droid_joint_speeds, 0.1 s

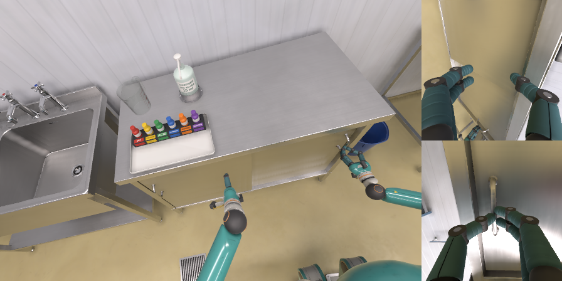R joints 59 63 -44 117 -32 -63 3, 657 -242 633, 99 -4 -11, 4 100 1, 0, tips 0 -2 141, 12 13 147, -12 14 147. L joints 142 124 -88 132 -103 59 46, 544 389 832, 74 -1 -68, 68 1 74, 65, tips 0 41 145, 12 -40 147, -12 -40 147. Torso joints 184. Base. Camera 260 365 1665, 53 6 -85, -17 -97 -18

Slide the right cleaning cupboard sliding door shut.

[0.00, 0.00, 0.00, 0.00, 0.00, 0.00, 0.00, 1.00, 0.000, 0.000, 0.000, 0.000, -0.025, -0.007, 0.000, -0.018, -0.012, 0.00, 0.00, 0.00, 0.00, 0.00, 0.00, 0.00, 0.48, 0.000, 0.000, 0.000, 0.000, 0.000, 0.000, 0.000, 0.000, 0.000, 0.000, 0.000, 0.000, 0.00]
